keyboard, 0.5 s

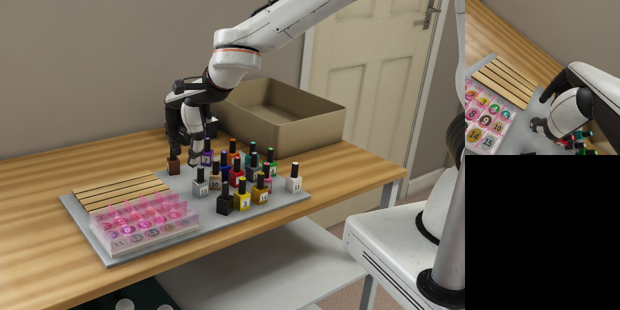R -87 453 963, -3 100 3, -60 -4 80, 22, tips 21 36 177, 22 97 178, 9 62 105, -14 57 94, -30 56 85. Camera 593, 2 43 90, 100 -4 0

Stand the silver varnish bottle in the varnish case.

> d27 f9 w31 k2 e18 l1 x1
